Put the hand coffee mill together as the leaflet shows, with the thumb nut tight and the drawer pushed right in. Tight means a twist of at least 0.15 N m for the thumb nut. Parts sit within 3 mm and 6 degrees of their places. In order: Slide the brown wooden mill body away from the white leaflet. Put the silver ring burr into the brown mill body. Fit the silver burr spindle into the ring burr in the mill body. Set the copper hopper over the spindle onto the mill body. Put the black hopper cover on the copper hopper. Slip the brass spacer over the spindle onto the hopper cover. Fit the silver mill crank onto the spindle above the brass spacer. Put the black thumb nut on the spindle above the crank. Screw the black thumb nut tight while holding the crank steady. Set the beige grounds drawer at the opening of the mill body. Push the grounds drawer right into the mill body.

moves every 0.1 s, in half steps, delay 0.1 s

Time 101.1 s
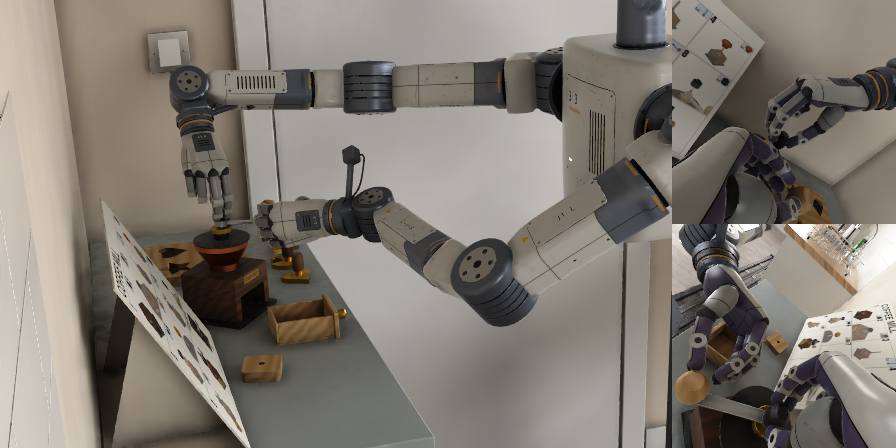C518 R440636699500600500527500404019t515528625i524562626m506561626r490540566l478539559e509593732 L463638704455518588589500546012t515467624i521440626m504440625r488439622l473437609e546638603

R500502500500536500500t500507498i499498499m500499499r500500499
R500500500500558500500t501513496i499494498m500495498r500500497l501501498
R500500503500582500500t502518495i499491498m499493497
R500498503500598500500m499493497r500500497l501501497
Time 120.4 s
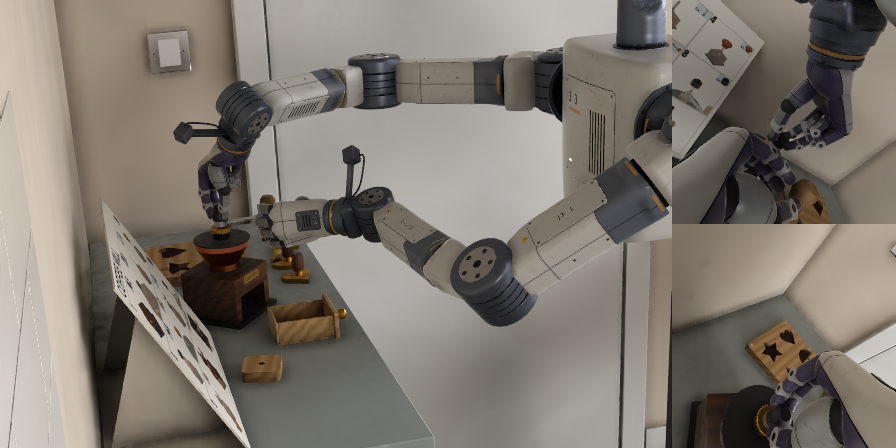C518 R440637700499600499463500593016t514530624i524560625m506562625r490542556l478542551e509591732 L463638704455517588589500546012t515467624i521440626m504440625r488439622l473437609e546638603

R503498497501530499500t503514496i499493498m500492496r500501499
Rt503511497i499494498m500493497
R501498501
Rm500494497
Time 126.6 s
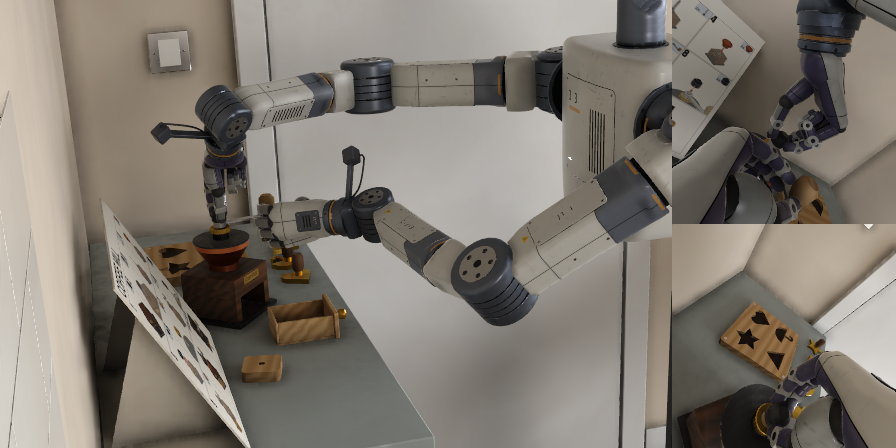C518 R440637699499600500482500598016t514531624i524562626m506562625r490542556l478542551e508591729 L463638704455517588589500546012t515467624i521440626m504440625r488439622l473437609e546638603

hold
R500498500499496499500t504514496i499492497m500494497r500501500
R500498500499490499500t501505499i499497499m500498499 Li500500499
R500498500500480500500t500499500i500501500m500501500r500499500
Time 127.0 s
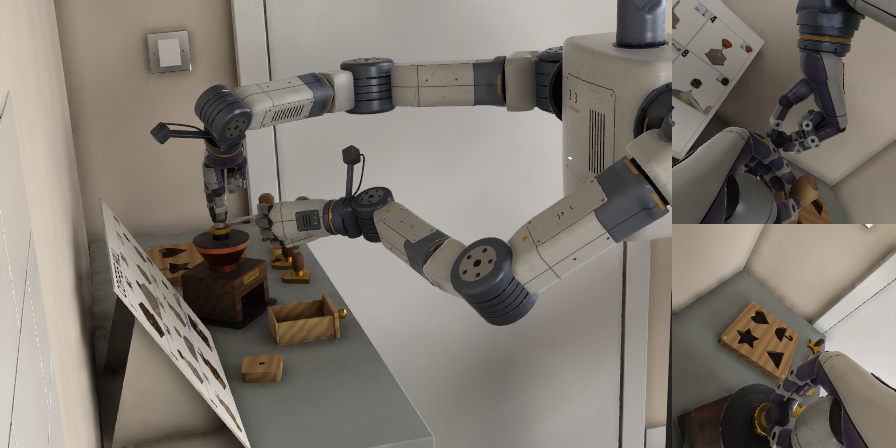C518 R440637699500600500478500598016t514530624i524562625m506562625r490543556l478542551e509591730 L463638704455518588589500546012t515467624i521440625m504440625r488439622l473437609e546638603

R500500500500464500500t499497500i500503500m500503500r500499500
R501500501500434500500t500496500i500504500m500504500e521488565 Li500500501
R501500501500404500500
R501500501500390500500t500498500m500502500
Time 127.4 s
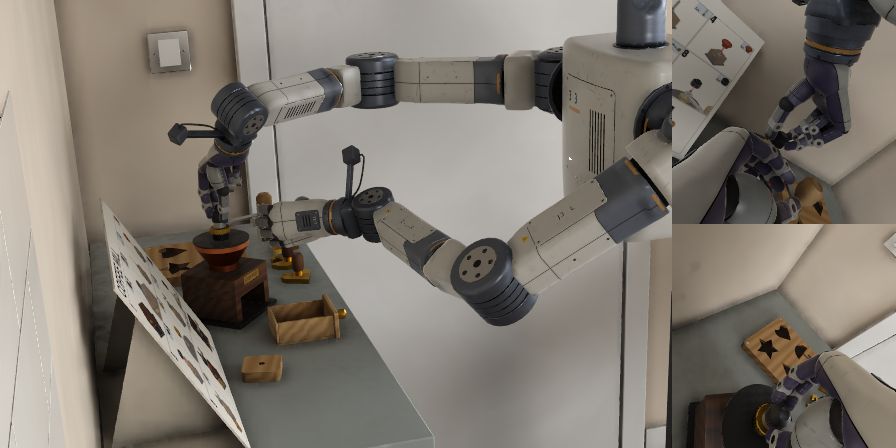C518 R440637699500600500438500579025t514526624i524566626m506566625r490542556l478542551e513590741 L463638704455518588589500546012t515467624i521440626m504440625r488439622l473437609e546638603

R501500501500386500500i500502500m500502500r500499502l500500503
R501500501500386500500t501500500r500499506l500499503e553502584
R500500500497386500500l501498506
R500498500497396500500l500499503e540500553
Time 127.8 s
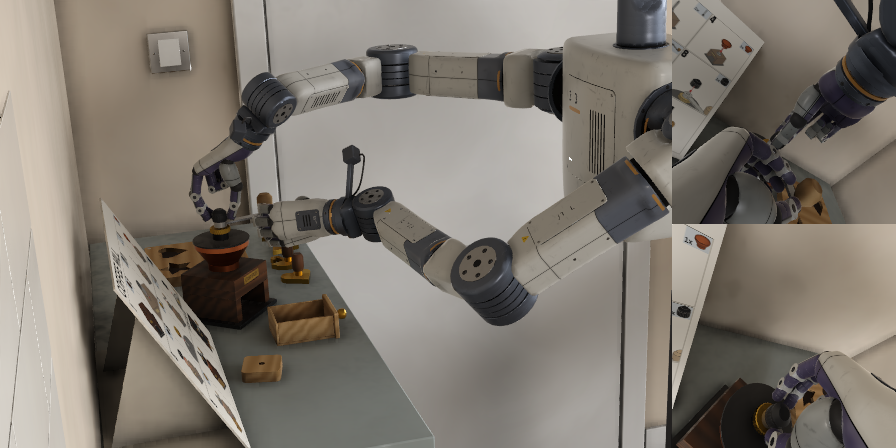C518 R441637699501600501400501508027t514526624i524568626m506568625r490540561l478540554e523590758 L463638704455518588589500546012t515467624i521440626m504440625r488439622l473437609e546638603

R499500501499404501500r500500502
R499500501499410501500r500500502l500500502e515500519
R499502501497412500500r500500502
R499500501497414500500r500500502
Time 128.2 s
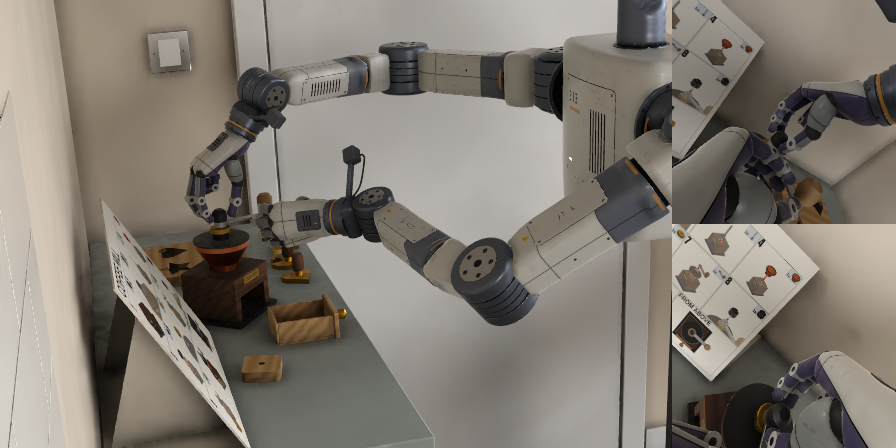C518 R441637700500600501417501445027t515526624i524568626m506568625r490540564l478540557e526591762 L463638704455518588589500546012t515467624i521440626m504440625r488439622l473437609e546638603

R500500500497412500500r500500502l500500502
R499500499499410501500
R499500499500406500500e455524436
R500502500500402500500l501499501
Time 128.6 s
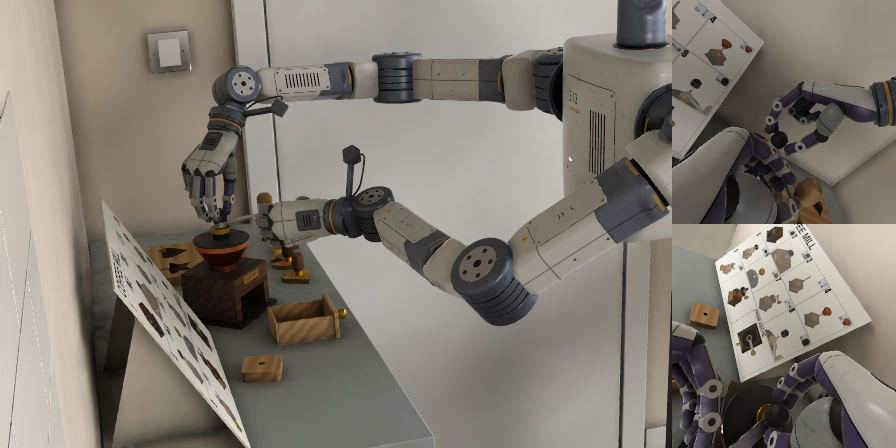C518 R440636700500600500466500406027t515526624i524568626m506568625r490540566l478540559e520595754 L463638705455518588589500546012t515467624i521440626m504440625r488439622l473437609e546638603

R500502500500402500500
R500500500500414500500
R500498497501432499500
R501498499503464500500
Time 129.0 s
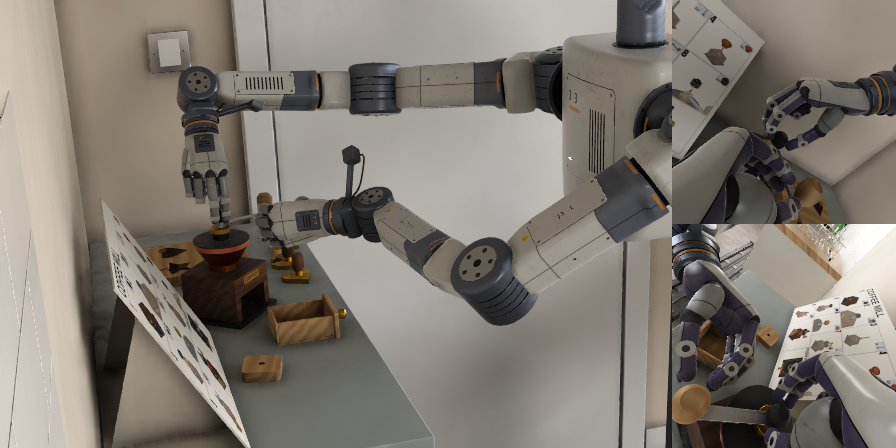C518 R440637699500600499527499404027t515526624i524568626m506568625r490540566l479539560e509594732 L463638704455517588589500546012t515467624i521440626m504440625r488439622l473437609e546638603

R501500501
hold
hold
hold
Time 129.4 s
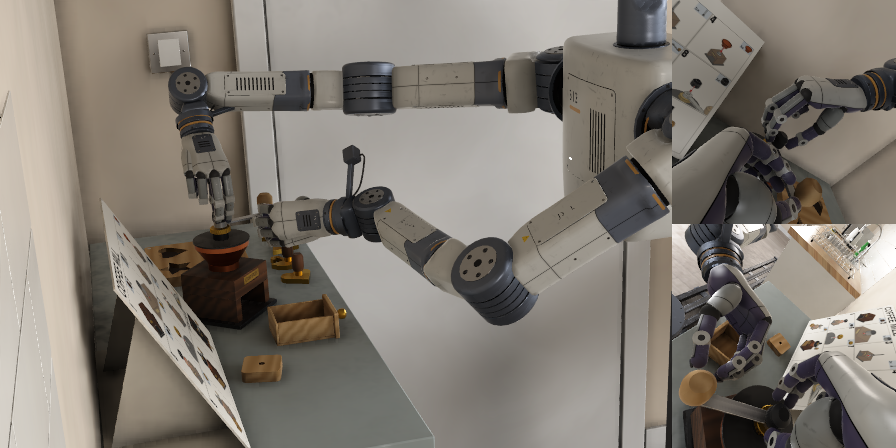C518 R440637700500600500532500405027t515526624i524568626m506568625r490540566l479539560e509593729 L463638705455518588589500546012t515467624i521440626m504440625r488439622l473437609e546638603

hold
hold
R500500500
hold
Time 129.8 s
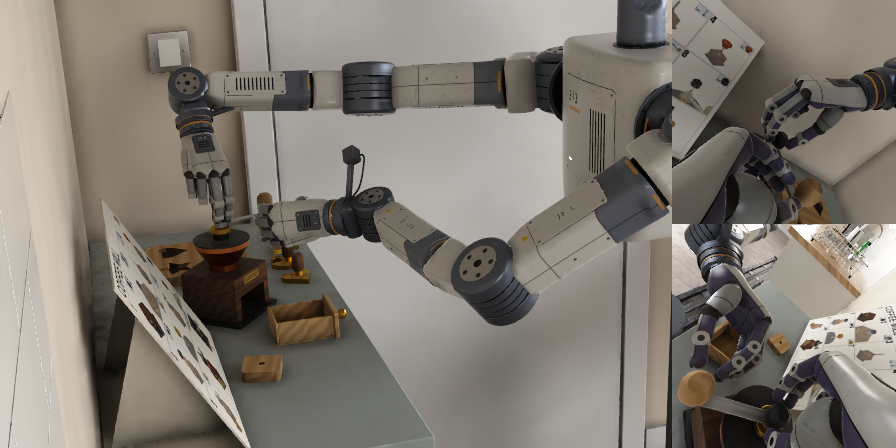C518 R440637699500600500532500405027t515526624i524568626m506568625r490540566l479539560e508593729 L463638704455518588589500546012t515467624i521440626m504440625r488439622l473437609e546638603

hold
R499502499500502500500t500502500i500497500m500498500
R500500500500506500500t500505500i500494500m500495500
R500500500500512500500
R499500501500518500500t500505500i500494500m500495500
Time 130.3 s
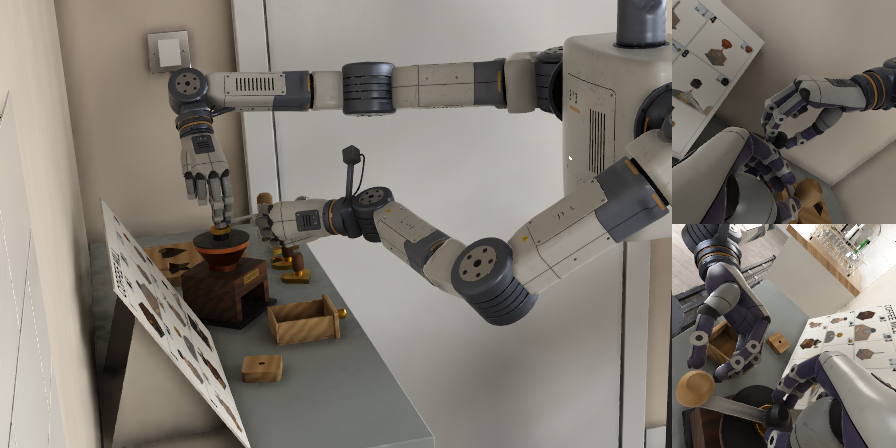C518 R440637699500600500529500404021t515528624i524564626m506565625r490540566l479539560e509593731 L463638704455517588589500546012t515467624i521440626m504440625r488439622l473437609e546638603

R500500503500536500500t500499500i499499500m500495500
R501500501500556500500t501501500i499498500m500499500e537510588
R501500501500578500500t502511497i499494498m500497498r500500499l500500499
R501500501499590501500t503520494i499490497m500494497r500500497l500500497
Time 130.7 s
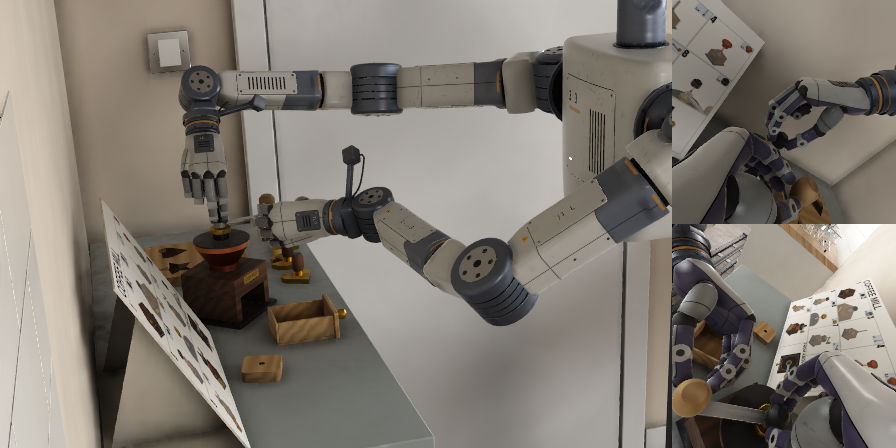C518 R440637699500600501498501400019t514528625i524563626m506562626r490540566l479539560e516595747 L463638704455518588589500546012t515467624i521440626m504440625r488439622l473437609e546638603

R500500500499582501500t503525492i498488496m500491496l501500497
R501498499499566501500t504523492r500500497
R500498497499548501500t505519494m499492497r500500497l501501497
R500498500499534501500t505516496i498490497m499493498
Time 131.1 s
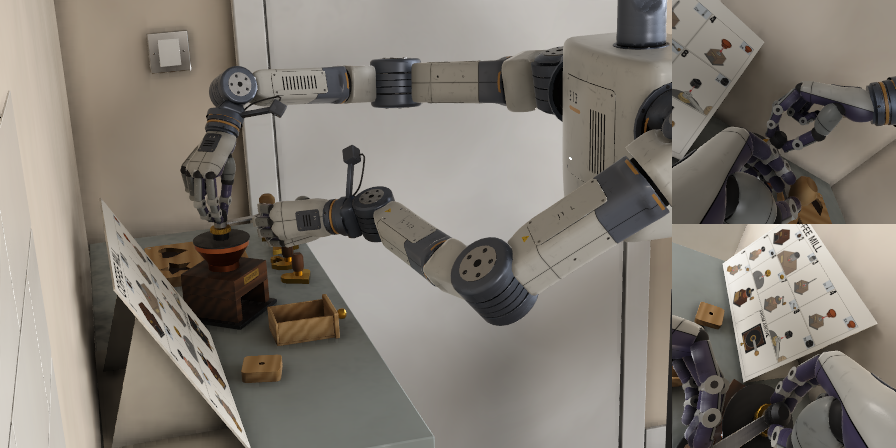C518 R440637699500600500447500415015t513531624i524562626m507561625r490540563l479539557e524596758 L463638704455518588589500546012t515467624i521440626m504440625r488439622l473437609e546638603

R500498500499518501500r500500497l500500498
Rt505516495r500500497l500500498 Li500500499
Rm500494497l500500498
Rt505518495m500493497r500501498l500501498
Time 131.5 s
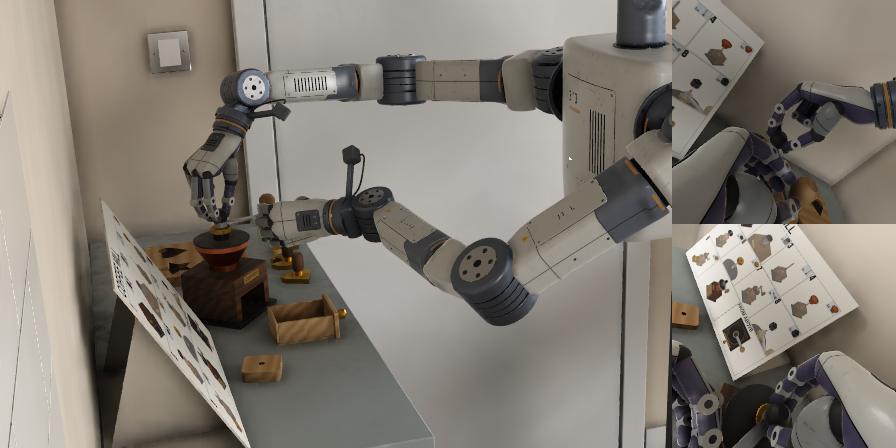C518 R440637699500600500437499422016t513531624i524562626m506561625r490540559l479540554e525595760 L463638704455518588589500546012t515467624i521440625m504440625r488439622l473437609e546638603

Rt505519493i498489496
Rt506521493i498488496m500492496r499501498l500501499
Rr499501499l500501499 Li500500501
R501498501m499491496
Rt506521492r500502499l500501499 Lt501500500
Rt506522492i497487495
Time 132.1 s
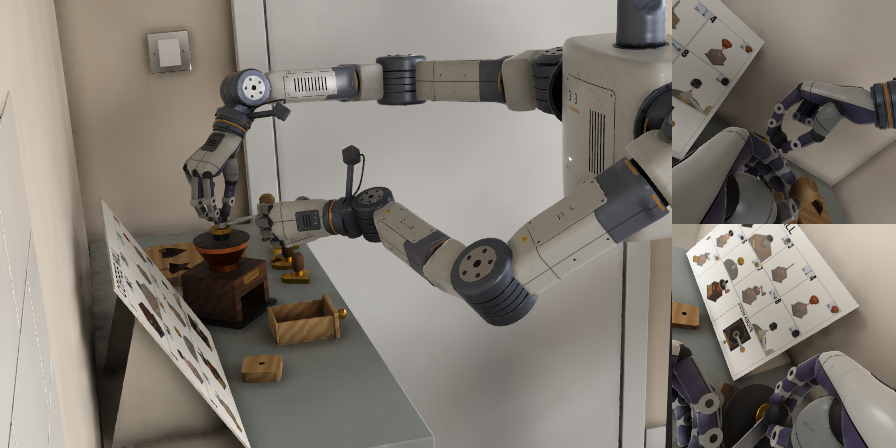C518 R440637700500600500438499422015t513531624i525562626m506561625r490542556l478541551e525595760 L463638704455518588589500546012t515467624i521440626m504440625r488439622l473437609e546638603

hold
hold
R500498500501520499500
R500498500501540499500e508482512
